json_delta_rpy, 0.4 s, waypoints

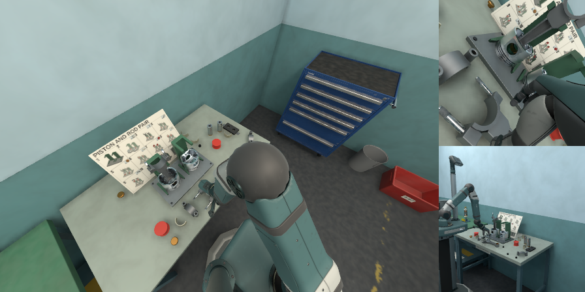R 154 428 66, 21 1 -98, -4 100 0, 41, tips 15 8 125, 15 85 126, 6 43 74. Base. Head 40 55. Camera -5 219 842, 44 37 -82, 64 -77 0

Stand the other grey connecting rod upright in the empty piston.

{"arm": {"position": {"x": 1.4, "y": 0.4, "z": -41.5}, "rotation": {"roll": 0.0, "pitch": 0.0, "yaw": -0.1}, "grip": 0.42, "thumb": {"thumb_x": -0.1, "thumb_y": -0.6, "thumb_z": 0.0}, "index": {"index_x": 0.0, "index_y": -0.2, "index_z": 0.0}, "middle": {"middle_x": 0.0, "middle_y": 0.1, "middle_z": -0.3}}}
